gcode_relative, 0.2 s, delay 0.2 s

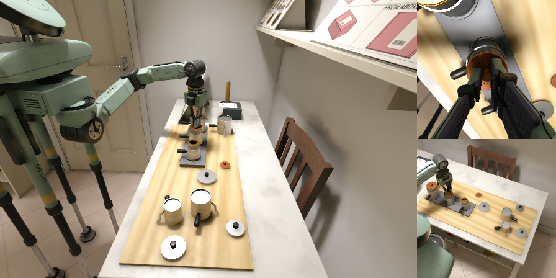R 611 248 141, 0 0 -100, 95 -32 0, 11. Base. Camera 809 -613 584, -13 85 -52, 99 17 3

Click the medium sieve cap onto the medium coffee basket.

G91 G1 X0.0 Y0.0 Z0.8 A0.0 B0.0 C0.0 S0.0
